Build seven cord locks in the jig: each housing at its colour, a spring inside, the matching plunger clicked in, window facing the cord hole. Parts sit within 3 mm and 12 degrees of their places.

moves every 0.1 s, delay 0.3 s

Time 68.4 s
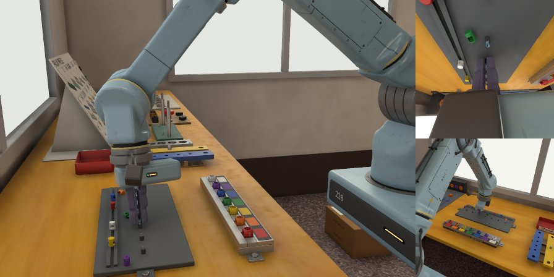C514 R467578410506599485591500542004e522471425

R501492500
R509489502
R520488504
R534488507
R544490510500501500500
R549493511
R550495511
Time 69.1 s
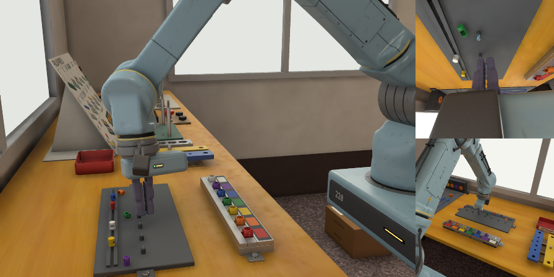C514 R473573412506599485591501541004e528464427

R546498511500501500500
R541501510
R530504507
R520506504500501499508
R509507502
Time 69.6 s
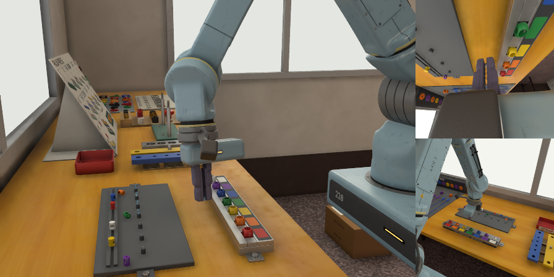C514 R497571417505599485592501540004e539453431

R502507501
R500506500
R500504500
hold
hold
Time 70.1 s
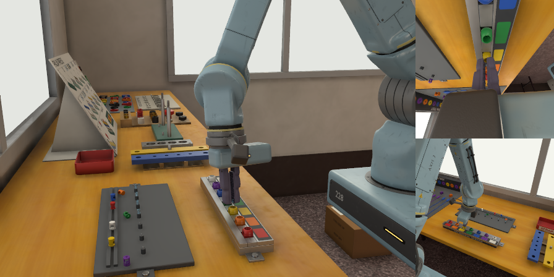C514 R506574419506599485592501539005e540452433

hold
hold
hold
R500500500500500500510
R500500500500500500505
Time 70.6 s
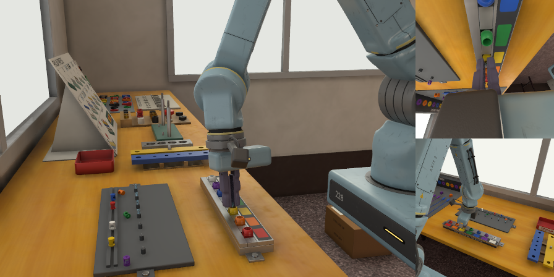C514 R506575419506599485592501539005e540452433

hold
hold
hold
R500498500
R499495500
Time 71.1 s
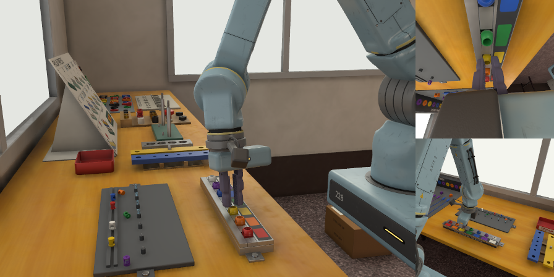C514 R506575419506599485592501539011e540452433

R492492500
R483492501
R472493501500501500500
R463495501500502500500
R458497501
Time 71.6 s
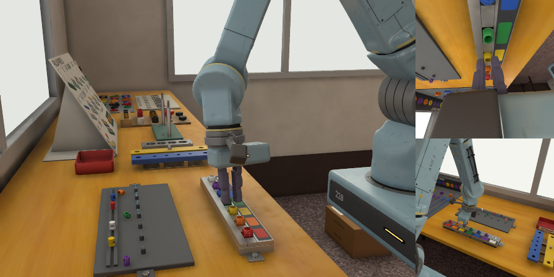C514 R505573419506599485592501539011e541451433

R458500502500501500500
R457501502500502500500
R459502501
R462503501500502501500
R467505502
